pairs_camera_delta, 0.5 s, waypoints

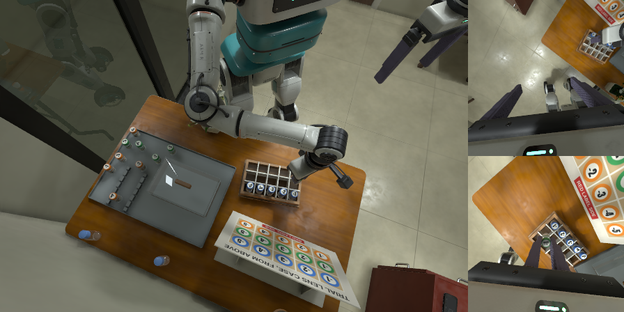R 207 67 761, -1 36 93, -89 41 -17, 22. L 422 -217 598, -1 37 93, -93 35 -15, 128. Base. Camera 852, 1 -37 -93

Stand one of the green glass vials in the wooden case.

R: position x=+2 y=+5 z=+7 rotation rx=-0.2 ry=+0.3 rz=-0.2 grip=-12 | L: position x=-1 y=+0 z=+0 | base forward=+0 left=+0 turn_left=+0.0
